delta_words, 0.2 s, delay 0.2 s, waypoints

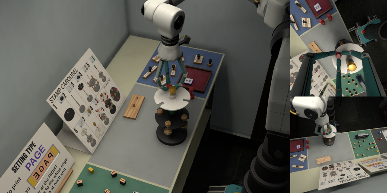R 52 919 989, 0 100 0, 16 0 -99, 24, tips 0 -19 199, 16 9 199, -15 9 199. Base. Camera 1140, -3 70 71, 100 4 0

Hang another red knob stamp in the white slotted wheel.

R right 2 up 31 away 4 cw 1 open 15t500493500i506504500m492504500 B500500500
